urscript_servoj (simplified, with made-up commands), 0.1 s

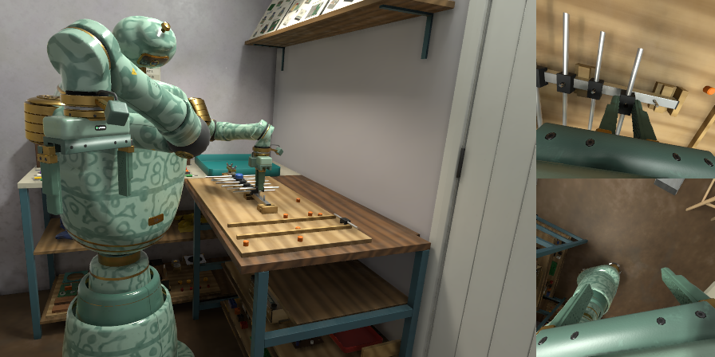R joints 97 -24 60 114 9 162 17, 412 -390 271, 0 0 -100, 0 -100 0, 110. L joints 127 124 -118 138 117 -119 107, 243 458 89, 0 0 -100, 76 -65 0, 21. Torso joints 254. Base. Camera 892 -747 440, -44 87 -23, 88 46 6
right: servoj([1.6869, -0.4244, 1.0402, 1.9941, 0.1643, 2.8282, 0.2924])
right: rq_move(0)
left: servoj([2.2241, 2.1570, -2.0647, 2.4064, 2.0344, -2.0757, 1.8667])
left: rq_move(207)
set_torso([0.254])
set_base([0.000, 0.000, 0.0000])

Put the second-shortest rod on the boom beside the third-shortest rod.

left: servoj([2.2291, 2.1607, -2.0864, 2.4032, 2.0086, -2.0591, 1.8549])
left: rq_move(255)
set_base([0.000, 0.000, -0.0007])
